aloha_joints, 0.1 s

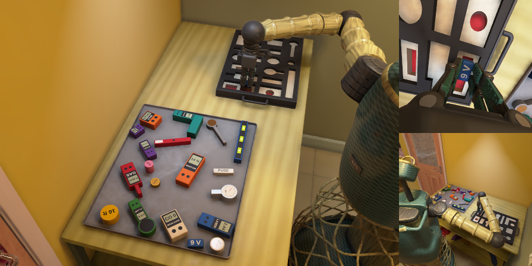R joints 113 122 74 135 84 100 -137, 318 -603 875, 0 0 -100, 48 88 0, 25. Torso joints 578. Base. Camera 817 561 1899, -16 -66 -73, -97 24 0
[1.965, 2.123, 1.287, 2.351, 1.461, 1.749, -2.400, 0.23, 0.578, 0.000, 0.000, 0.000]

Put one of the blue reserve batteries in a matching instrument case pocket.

[1.964, 2.123, 1.283, 2.351, 1.459, 1.747, -2.399, 0.18, 0.578, 0.000, 0.000, 0.000]
